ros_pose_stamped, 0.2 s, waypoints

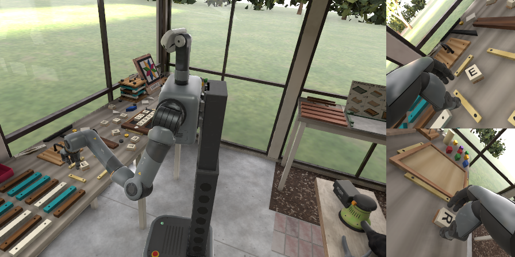R 185 -855 886, 0 -1 -100, -40 -92 1, 51, tips 17 13 124, 27 81 125, 6 80 125, -13 40 67. L 551 120 935, 0 0 -100, -81 59 0, 45, tips 17 -16 124, 26 -77 125, 6 -78 125, -13 -40 67. Base. Camera -53 1026 1744, 3 -86 -51, -99 -8 8
right_pose: {position: {x: 0.1845, y: -0.8554, z: 0.8855}, orientation: {x: 0.979, y: -0.205, z: 0.000, w: 0.007}}
right_gripper: {position: 0.0513}
right_thumb: {thumb_x: 0.0168, thumb_y: 0.0128, thumb_z: 0.1235}
right_index: {index_x: 0.0266, index_y: 0.0807, index_z: 0.1248}
right_middle: {middle_x: 0.0056, middle_y: 0.0805, middle_z: 0.1246}
right_ring: {ring_x: -0.0131, ring_y: 0.0402, ring_z: 0.0666}
left_pose: {position: {x: 0.5508, y: 0.1203, z: 0.9348}, orientation: {x: -0.454, y: 0.891, z: 0.002, w: 0.000}}
left_gripper: {position: 0.0445}
left_thumb: {thumb_x: 0.0166, thumb_y: -0.0162, thumb_z: 0.1236}
left_index: {index_x: 0.0263, index_y: -0.0769, index_z: 0.1246}
left_middle: {middle_x: 0.0056, middle_y: -0.0775, middle_z: 0.1248}
left_ring: {ring_x: -0.0131, ring_y: -0.0402, ring_z: 0.0666}
base: {forward: 0.0000, left: 0.0000, turn_left: 0.000}

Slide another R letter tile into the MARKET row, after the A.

right_pose: {position: {x: 0.1844, y: -0.8564, z: 0.8747}, orientation: {x: 0.979, y: -0.206, z: 0.001, w: 0.008}}
right_gripper: {position: 0.0420}
right_thumb: {thumb_x: 0.0167, thumb_y: 0.0177, thumb_z: 0.1235}
right_index: {index_x: 0.0266, index_y: 0.0758, index_z: 0.1248}
right_middle: {middle_x: 0.0056, middle_y: 0.0754, middle_z: 0.1246}
right_ring: {ring_x: -0.0132, ring_y: 0.0402, ring_z: 0.0665}
left_pose: {position: {x: 0.5508, y: 0.1205, z: 0.9348}, orientation: {x: -0.454, y: 0.891, z: 0.002, w: 0.000}}
left_gripper: {position: 0.0448}
left_thumb: {thumb_x: 0.0166, thumb_y: -0.0155, thumb_z: 0.1235}
left_index: {index_x: 0.0262, index_y: -0.0771, index_z: 0.1246}
left_middle: {middle_x: 0.0056, middle_y: -0.0769, middle_z: 0.1248}
left_ring: {ring_x: -0.0131, ring_y: -0.0402, ring_z: 0.0667}
